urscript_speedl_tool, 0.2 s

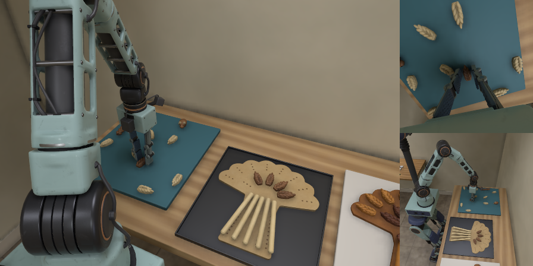R -184 632 723, 0 100 1, 86 1 -51, 30. Base. Camera 674, -1 60 80, 100 1 0

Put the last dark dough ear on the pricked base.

speedl(in_tool([0.001, 0.000, 0.006, 0.00, 0.00, 0.00]), a=5)
rq_move(200)
set_base([0.000, 0.000, 0.00])
